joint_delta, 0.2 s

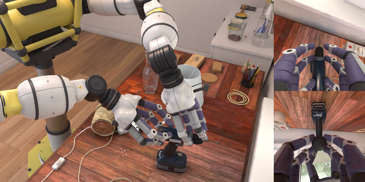R joints 92 32 -100 104 35 -46 -19, 907 -34 199, 75 40 -52, -47 88 0, 31, tips 30 -28 233, 29 28 233, -29 28 233, -29 -29 233. L joints 103 1 -107 54 -98 71 -3, 1018 28 221, 50 10 -86, 46 -87 16, 32, tips 29 29 235, 29 -29 235, -29 -34 236, -29 33 236. Torso joints 586. Camera 1280 -681 967, -50 62 -60, 77 64 2

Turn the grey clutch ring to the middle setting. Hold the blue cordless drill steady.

R505499498499512498495485t499524490i500462482m500462483r500540482 L496581516610470412578500t500500499i500500500m500515496r500486496
